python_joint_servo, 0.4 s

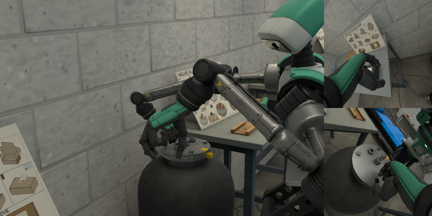R joints 94 8 -105 38 -70 115 15, 535 -139 38, 0 1 -100, -96 -28 0, 13, tips 17 27 107, 17 67 108, 6 44 74, -10 40 65, -21 39 58. L joints 136 114 -97 137 81 -91 31, 339 400 231, 0 -1 -100, -99 -17 1, 44, tips 15 -17 125, 24 -76 125, 6 -77 125, -10 -40 66, -22 -39 60. Torso joints 250. Base. Camera 52 1200 567, 33 -91 -26, -94 -34 -3
right.servo_j([1.649, 0.140, -1.829, 0.671, -1.220, 2.000, 0.255])
right.gripper.move(0.013)
right.move_thumb(0.017, 0.027, 0.107)
right.move_index(0.017, 0.067, 0.108)
right.move_middle(0.006, 0.044, 0.074)
right.move_ring(-0.010, 0.040, 0.065)
right.move_little(-0.021, 0.039, 0.058)
left.servo_j([2.381, 1.986, -1.687, 2.391, 1.420, -1.583, 0.548])
left.gripper.move(0.044)
left.move_thumb(0.015, -0.017, 0.125)
left.move_index(0.024, -0.076, 0.125)
left.move_middle(0.006, -0.077, 0.125)
left.move_ring(-0.010, -0.040, 0.066)
left.move_little(-0.022, -0.039, 0.060)
torso.move(0.250)
base.move(0.000, 0.000, 0.000)

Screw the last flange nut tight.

right.servo_j([1.787, 0.219, -1.990, 1.133, -1.495, 1.871, -0.303])
right.move_thumb(0.017, 0.027, 0.106)
right.move_middle(0.006, 0.044, 0.075)
right.move_ring(-0.010, 0.040, 0.066)
right.move_little(-0.021, 0.039, 0.059)
left.servo_j([2.381, 1.986, -1.688, 2.391, 1.420, -1.583, 0.549])
left.move_ring(-0.010, -0.040, 0.067)
left.move_little(-0.021, -0.040, 0.059)
